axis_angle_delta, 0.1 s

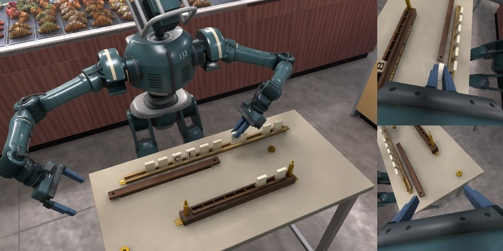R 473 -441 1036, 21 61 -76, 94 -34 0, 110. L 393 163 997, 0 -63 -78, -100 0 0, 11. Base. Camera 1137 -306 1834, -69 26 -67, 37 93 -3

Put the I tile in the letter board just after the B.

right position: 0.0 0.0 0.0
left position: 5.2 -1.3 0.6; rotation: 0.17 -0.81 0.56 0.3; gripper: 0.0
base: 0.0 0.0 0.0
